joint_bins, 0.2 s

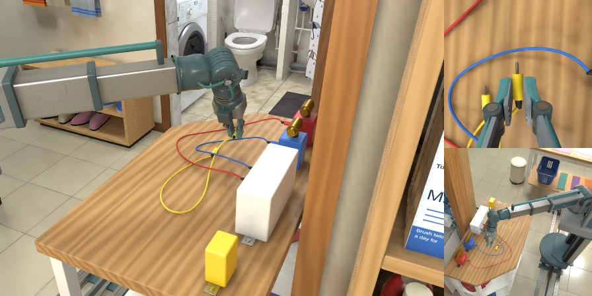R joints -40 93 126 139 21 -77 -55, 602 567 68, -2 45 -89, 100 5 1, 11. Torso joints 603. Base. Camera 946 -308 575, -34 79 -51, 91 41 2

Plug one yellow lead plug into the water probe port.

133 134 120 120 124 127 142 1 128 128 128 128
